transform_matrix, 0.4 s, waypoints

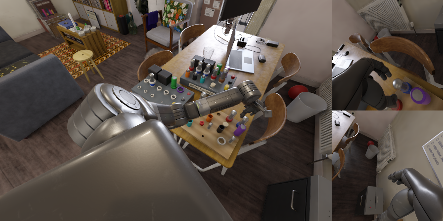R 555 -230 1335, 0 0 -100, 100 0 0, 96, tips 15 -12 123, 21 106 124, 4 106 125, -13 107 122, -28 104 102. L 591 162 876, 0 0 -100, -99 16 0, 42, tips 15 -19 125, 23 -75 125, 6 -76 125, -10 -40 66, -21 -39 60. Base. Head 58 54. Camera 34 60 1451, 31 49 -81, 85 -53 -1
right matrix: 0.001 1.000 0.000 0.555 1.000 -0.001 -0.001 -0.230 -0.001 0.000 -1.000 1.335; gripper: 0.096; thumb: 0.015 -0.012 0.123; index: 0.021 0.106 0.124; middle: 0.004 0.106 0.125; ring: -0.013 0.107 0.122; little: -0.028 0.104 0.102
left matrix: -0.164 -0.986 -0.003 0.591 -0.986 0.164 0.001 0.162 -0.001 0.004 -1.000 0.876; gripper: 0.042; thumb: 0.015 -0.019 0.125; index: 0.023 -0.075 0.125; middle: 0.006 -0.076 0.125; ring: -0.010 -0.040 0.066; little: -0.021 -0.039 0.060
base: 0.000 0.000 0.000
head: 1.008 0.950

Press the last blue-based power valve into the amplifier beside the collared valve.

right matrix: 0.001 1.000 0.000 0.554 1.000 -0.001 -0.001 -0.230 -0.001 0.000 -1.000 1.335
left matrix: -0.176 -0.984 -0.003 0.598 -0.984 0.176 -0.001 0.150 0.001 0.003 -1.000 0.876; thumb: 0.015 -0.018 0.125; index: 0.023 -0.075 0.126
